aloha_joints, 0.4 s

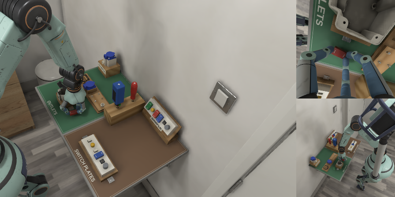R joints -24 32 125 -10 17 35, 342 162 830, 0 0 -100, 100 -3 0, 25, tips 0 -42 147, 8 6 147, -9 5 147. Torso joints 285. Base. Camera 164 -578 1776, 42 53 -74, 86 -49 14
[-0.415, 0.551, 2.181, -0.174, 0.293, 0.609, 0.18, 0.000, -0.042, 0.147, 0.008, 0.006, 0.147, -0.009, 0.005, 0.147, 0.285, 0.000, 0.000, 0.000]

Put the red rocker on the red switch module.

[-0.309, 0.375, 2.259, -0.099, 0.387, 0.407, 0.07, 0.000, -0.032, 0.145, 0.003, 0.000, 0.143, -0.003, -0.001, 0.143, 0.285, 0.000, 0.000, 0.000]
